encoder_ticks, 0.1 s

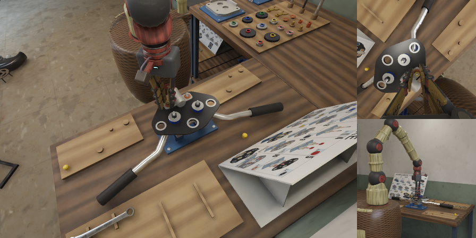R joints 13 -4 35 111 0 39 -149, 446 -96 993, 0 0 -100, -69 -72 0, 18. Torso joints 245. Camera 807 -197 1422, -54 20 -82, 43 90 -7
2197,2002,2447,3307,2048,2486,349,18,245

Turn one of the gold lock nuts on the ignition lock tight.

2195,2002,2447,3306,2047,2486,284,18,245
